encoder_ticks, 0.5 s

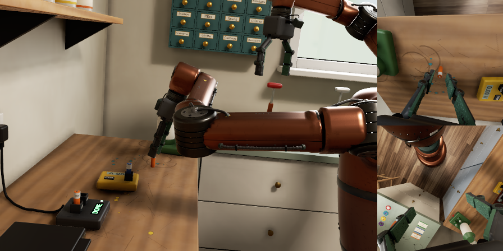R joints 135 45 -91 78 -51 97 -120, 510 14 342, 0 0 -100, 0 100 0, 138. L joints 73 53 -49 95 64 -100 80, 746 281 64, 25 14 -96, -50 87 0, 36. Torso joints 271. Camera -209 1097 444, 69 -69 -22, -69 -72 9
3589,2557,1010,2930,1470,3153,688,138,2884,2648,1491,3123,2777,910,2957,36,271

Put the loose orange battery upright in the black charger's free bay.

3589,2557,1010,2930,1470,3153,688,138,2875,2645,1488,3124,2769,918,2958,0,271
